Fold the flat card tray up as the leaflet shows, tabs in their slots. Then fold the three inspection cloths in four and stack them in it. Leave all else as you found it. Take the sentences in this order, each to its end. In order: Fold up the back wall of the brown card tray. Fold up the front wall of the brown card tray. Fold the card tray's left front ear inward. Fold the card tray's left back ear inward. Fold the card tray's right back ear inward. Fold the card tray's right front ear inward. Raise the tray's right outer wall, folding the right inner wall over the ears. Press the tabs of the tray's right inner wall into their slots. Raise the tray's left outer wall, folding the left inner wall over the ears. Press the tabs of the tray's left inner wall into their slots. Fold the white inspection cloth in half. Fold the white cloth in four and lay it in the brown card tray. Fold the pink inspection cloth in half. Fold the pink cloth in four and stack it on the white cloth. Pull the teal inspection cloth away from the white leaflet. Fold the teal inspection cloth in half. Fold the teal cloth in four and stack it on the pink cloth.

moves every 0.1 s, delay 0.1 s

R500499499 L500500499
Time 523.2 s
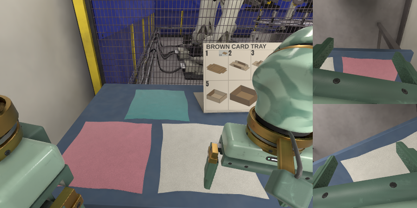C532 R539570284500600500403500525110e606533264 L465558267499600500403499523110e403520297 E514532

E490501
E467504
R500500500 E434508
L500499500 E402512
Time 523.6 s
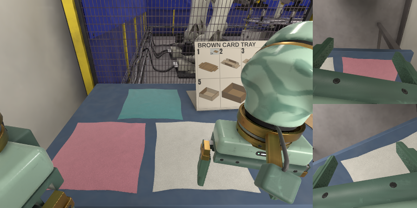C533 R534570287500600499401500517110e602533272 L462558264499600500401499516110e397520290 E509533

E380515
E372516
E381514
E406511
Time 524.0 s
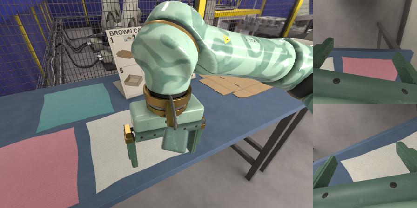C536 R500569296500600500406500467110e567532316 L448556241499600499406499466110e379519232 E480536

E441507
hold
hold
hold
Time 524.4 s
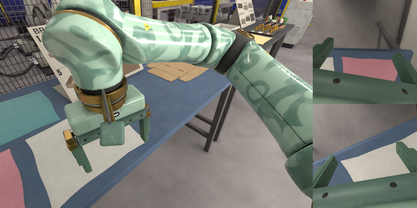C538 R482568293501600500417500444110e541531331 L446555227500600499418499442110e382518200 E465538

hold
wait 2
R516494498
R532489496
R539488495
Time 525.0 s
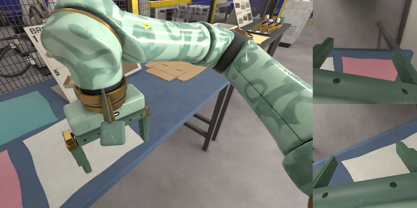C538 R484567293501600500418500443110e543530331 L446555227500600499419499442110e382518200 E465538

R539488496
R538488496
R538487495
R539487495500499500500
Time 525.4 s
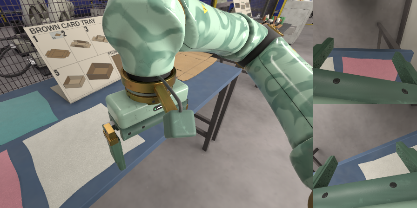C538 R500562292500600500418500443110e557529332 L446555227500600499419499442110e382518200 E465538

R539488496
R539488496
R536488496
R522492497
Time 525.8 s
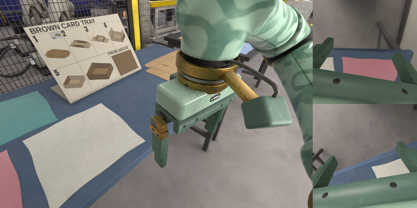C538 R517557290499600501418500442110e573527329 L446555227500600499419499442110e382518200 E465538

hold
R501500500
hold
E502498
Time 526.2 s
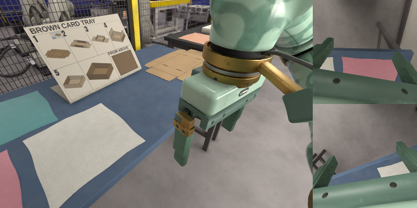C538 R523555289500600501418500443110e578527328 L446555227500600499419499442110e382518200 E465538

E518485
E541465
E559450
E556452
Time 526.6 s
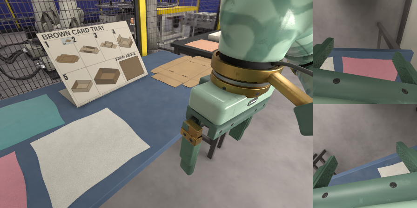C535 R527557287500600501414500448110e585528322 L446557230500600499415499447110e380519207 E469535

hold
hold
hold
hold
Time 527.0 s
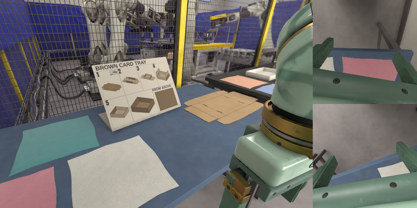C526 R538561281500600501406500465110e601532303 L448561240499600499407499464110e379523229 E480525

hold
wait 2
B500499500
B501496501
B502491501
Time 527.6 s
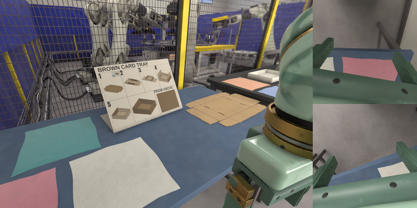C525 R539561280500600501406500466110e602532303 L448561240500600499406499465110e379523230 E480525

B503485502
B504480502
B505475503
B506469504
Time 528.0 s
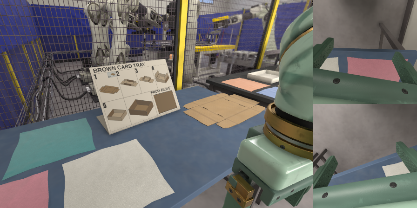C525 R539561280500600501406501466110e601532302 L448561240500600499406499465110e378524230 E480525

B507464505
B508460505
B509456505
B510451506
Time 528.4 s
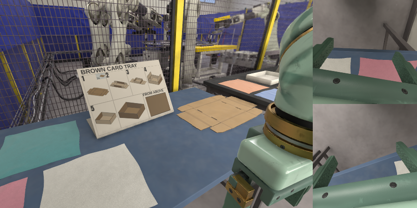C525 R539561280500600501406500466110e600532301 L448561240500600499406499465110e377524229 E480525

B511447507
B511444507
B512441508
R500499499 B513438508
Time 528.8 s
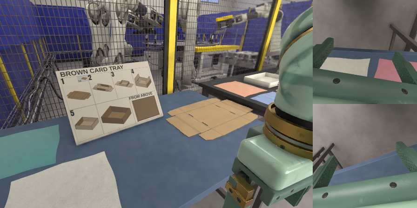C525 R539561280500600501406500466110e599532301 L448561240500600499406499465110e376523229 E480525

B513435508
B513433508
B514431509
B515430509
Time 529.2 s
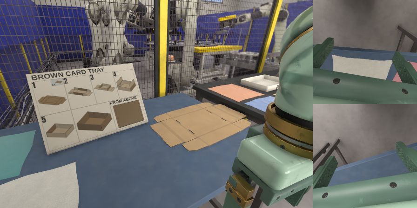C525 R538561280500600501406500466110e599532301 L448561240499600499406499465110e376524229 E480525

B515429509
B514429509
B514429509
B515429509
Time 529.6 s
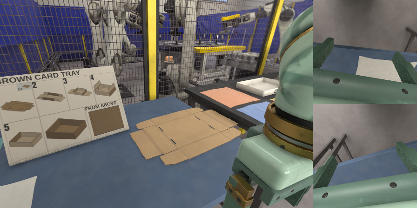C525 R538561280500600501406500466110e599532301 L448561240499600499406499465110e376523229 E480525

B515430509
B514431509
B513432508
B513434508
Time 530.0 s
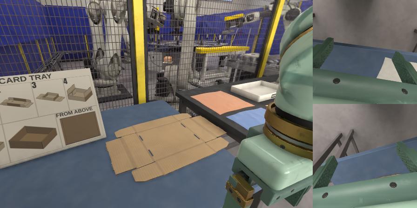C525 R538561280500600500406500466110e599532301 L448561240499600499406499465110e376523229 E480525

B513437508
B513440508
B512443507
B511447507
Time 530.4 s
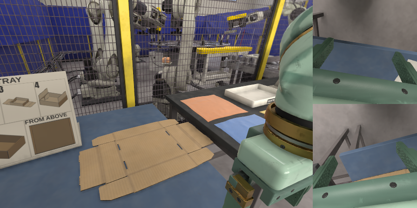C525 R538561280500600500406500466110e599532301 L448561240499600499406499465110e376523229 E480525

B510450506
B509454506
B508459505
B507464505
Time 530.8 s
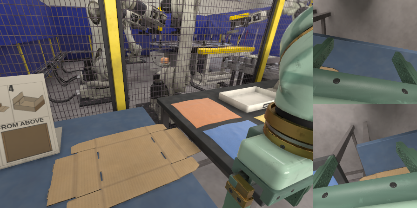C525 R538561280500600500406500466110e600532301 L448561240499600499406499465110e377523229 E480525

B506468504
B505473503
B505478503
B504484502
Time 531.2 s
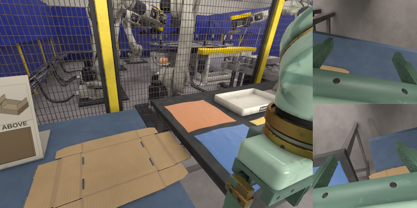C525 R538561280500600500406500466110e600532302 L448561240499600499406499465110e378523230 E480525

L499500499 B502489501
B501494501
hold
hold
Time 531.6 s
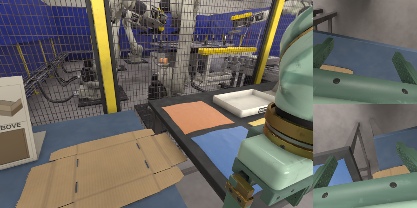C525 R538561280500600501406500466110e601532303 L448561240499600499406499465110e379524230 E480525

hold
hold
hold
E510508
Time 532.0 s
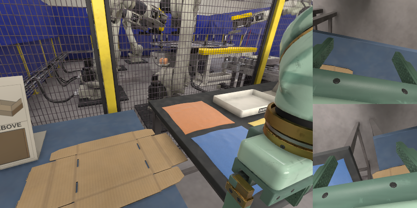C525 R538561280500600501406500466110e602532303 L448561240499600499406499465110e379524230 E480525

E532527
E556549
E566558
E554547
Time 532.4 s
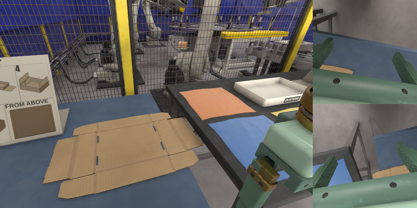C533 R546558275500600500402500480110e612529287 L451558248499600499402499479110e381520249 E489533

hold
hold
hold
hold
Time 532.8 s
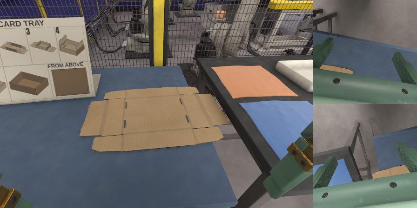C540 R553555268500600500400500495110e620526271 L454555256499600500400499494110e386517266 E497540

hold
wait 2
B501505500
B505517500
B510532500
